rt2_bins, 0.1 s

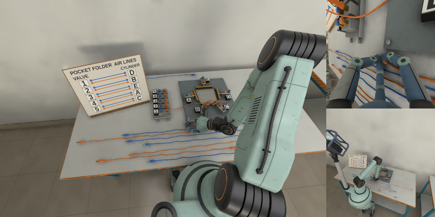R 331 22 818, 37 60 -71, -37 -60 -71, 4, tips 0 -7 144, 11 3 146, -11 4 146. Base. Head -5 60. Camera 35 204 1551, 50 -4 -87, -9 -100 0

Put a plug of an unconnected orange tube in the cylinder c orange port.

0 128 128 129 128 128 128 242 128 124 129 132 130 129 123 130 129 128 128 128 128 128
